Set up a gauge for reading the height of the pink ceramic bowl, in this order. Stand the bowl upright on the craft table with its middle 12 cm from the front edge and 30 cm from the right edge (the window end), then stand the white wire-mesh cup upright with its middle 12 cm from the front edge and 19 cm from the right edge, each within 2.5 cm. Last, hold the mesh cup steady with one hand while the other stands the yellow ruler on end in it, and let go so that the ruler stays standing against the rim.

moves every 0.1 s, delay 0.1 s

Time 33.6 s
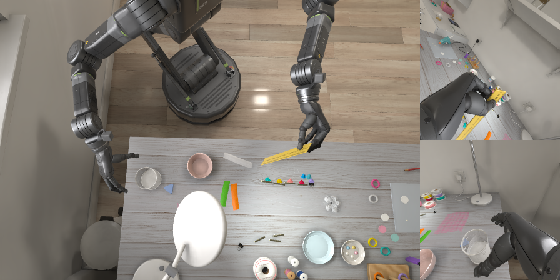C578 R424734266562576482473500404096t515482620i521611621m504611623r488612618l472609599e380719371 L563690283450524417414490549000t515460624i519448626m505447625r488447621l473450609e587688409

R518519496
R520521495t500504502i500498502m500497502r500498501l500496502
R520521496t500504501i500499500m500499500r500496503
R519519496t500509502i500496501m500498500r500493503l500495503
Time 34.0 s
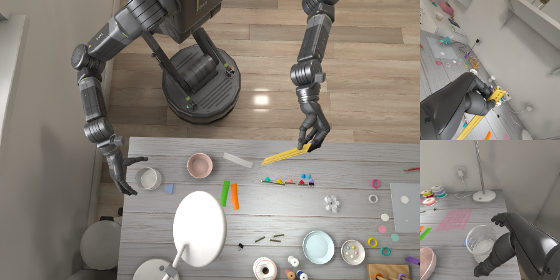C578 R432743264562576482473500404096t515485622i521610622m504610624r488611620l472604602e383723369 L563690282450524417414490549000t515460624i519448626m505447625r488447621l473450609e587688409

R515515497t500504502i500494503m500496502r500497502l500498501
R510511498t500501501i500497502r500495501e503503496
R506505500t500499501 Lt505482493i501515494m500502499r500501500
Rt500499500i500501500m501500500
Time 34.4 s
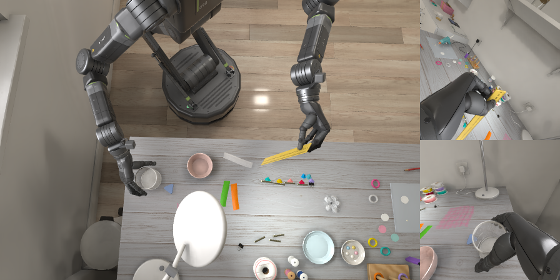C578 R437748263562576482473500404096t515488623i521606624m504606625r488604622l473599605e384725368 L563690282450524417414490549000t515460624i519448626m505447625r488447621l473450609e587688409

Rt500504501i500498501m500499500
R500499501t500508502i500496501m500497500r500497500l499501500
Rt500512503i500493502m500496500
hold
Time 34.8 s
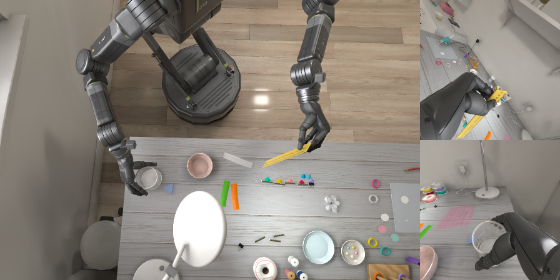C578 R437748263562576482473500404093t516494625i521602625m504604625r488602622l472600605e384725368 L563690283450524417414490549000t516460624i522448626m505447625r488446621l473450609e587688409

Rt500510502i500493502m500494500r500496500l500498501
Ri500493502r500495500l500497502
Ri500492502
hold
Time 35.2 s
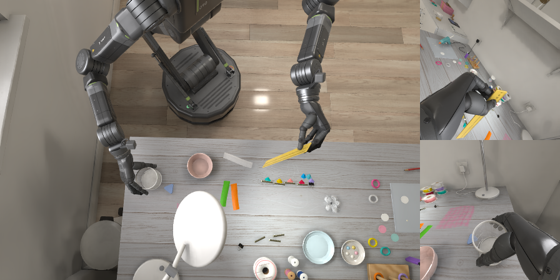C578 R437748263562576482473500404087t516498626i521602625m504598625r488597622l472597606e384725368 L563690283450524417414490549000t516460624i522448626m505447625r488446621l473450609e587688409

Rm500499500
hold
Lr501503499
R500499501
R499499501
hold
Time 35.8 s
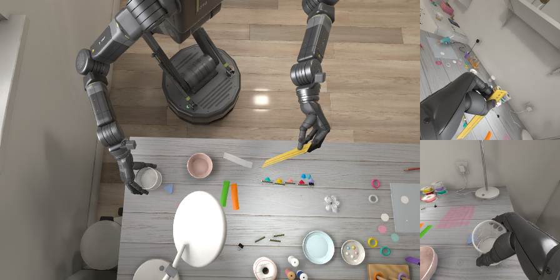C578 R437748263562576482473500404085t516498626i521600626m504597625r488596622l472595607e384725368 L563690283450524417414490549000t517460624i522448626m505447625r488447621l473450609e587688409

R500499501
hold
hold
R501490501
R502481502
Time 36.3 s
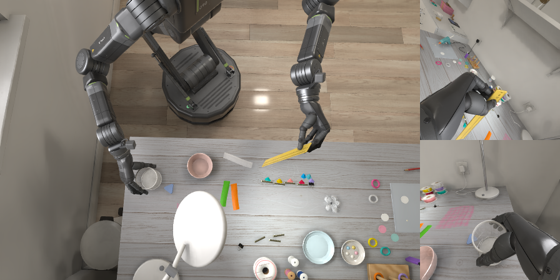C578 R437748263562577482473500404085t515498626i521600626m504597625r488596622l472595607e384724368 L563690283450524417414490549000t517460624i522448626m505447625r488447621l473450609e587688409

R509474503499498500500
R517473507500494500500
R530481513500489500500
R538492519500486500500
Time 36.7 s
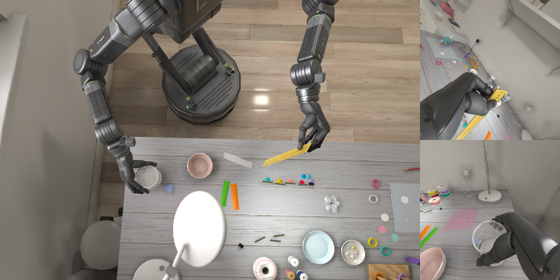C578 R441739265563576486478500402085t515498626i521600626m504597625r488596622l472595607e383721365 L563690282450524417414490549000t517460624i522448626m505447625r488447621l473450609e587688409

R539501524500486500500
R533506525500487500500e498498502
R522514520500491500500
R511520511500495499500
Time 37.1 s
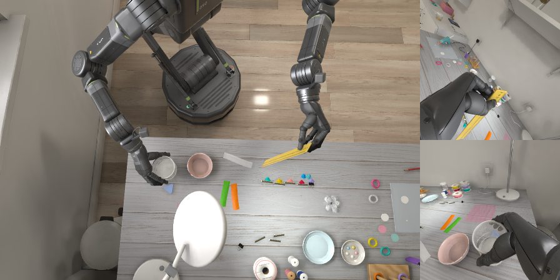C578 R456740274564577498497500400085t515498626i521600626m504597625r488596622l472595607e383721365 L564690282450524417414490549000t517460624i522448626m505447625r488447621l473450609e587688409

R504520505500498499500 L500499501
R501515502t501504501i499495501l500501500
R500507501t500501500i500498500
R500502501t500499500i500501500m500501500r500501500 Lt502483493m500503498r500502499
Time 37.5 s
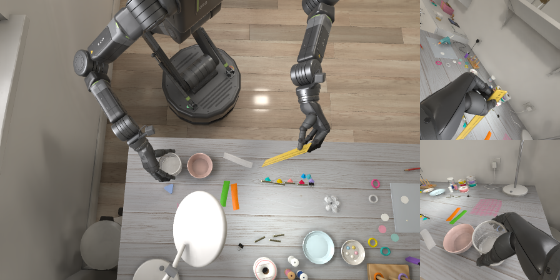C578 R458748276565576500500500400086t515498626i521600626m504597625r488596622l472596607e384723367 L563690282450524417414490549000t517460624i522448626m505447625r488447621l473450609e587688409

Ri500502500m500502500r500502500l500501500
Rt500499500i500502500m500503500r500503500l500502499
Rt500499500i500501500m500503500r500503500l500502499
Rt500497499i500501499m500506500r500506500l500505497
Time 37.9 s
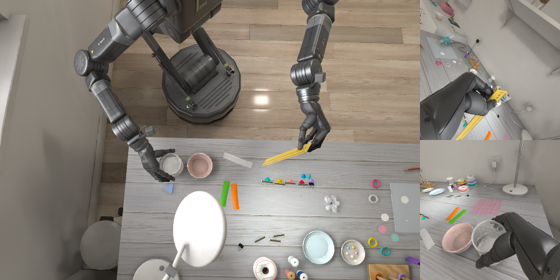C578 R458748276565576500500500400093t515494625i521605624m504599625r488599622l472596606e384723367 L563690282450524417414490549000t516461624i522448626m504447625r488447621l473450609e587688409

Rt500495498i500502499m500506500r500507500l500507496
Rt500494498m500505500r500506500
Rt500494498l499506497
Rt500498500i500505498l499505497
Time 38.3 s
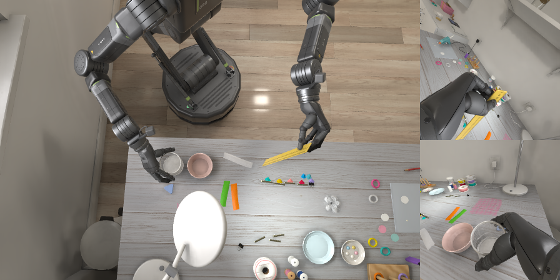C578 R458749276565576500500500400096t515488623i521604625m504606626r488606622l473600605e384723367 L563690282450524417414490549000t516461624i522448626m504447625r488447621l473450609e587688409

Ri500504499
Ri500503499
Ri500501500
Li498515493m500502499
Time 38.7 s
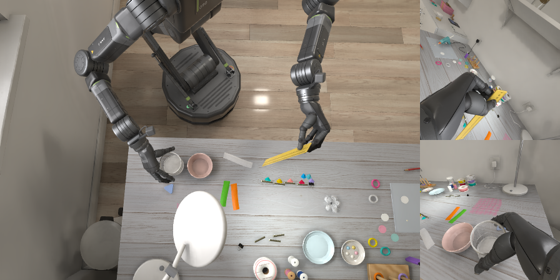C578 R458749276565576500500500400096t515487623i521607624m504606626r488607622l473601604e384723367 L563690282450524417414490549000t516461624i522448626m504447625r488447621l473450609e587688409

hold
hold
R500499501500501498500 L491497505499502499500e501498501
R499500501499501495500 L480494509497505497500e502500502
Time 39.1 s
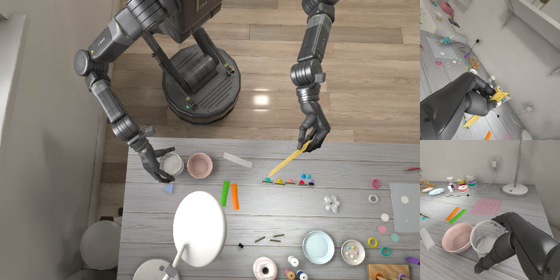C578 R458749276565576500500500400096t515487623i521605625m504606626r488607622l473601604e384724367 L563690283450524417414490550000t518462624i527451625m504447625r488447621l473450609e587688410

R499501502499502492500 L469492513495508496500e502503503
R498502502499503490500 L463491515494511495500
R499502502499504488500 L457490517493512494500
R499502502499505488500 L453489518493513494500
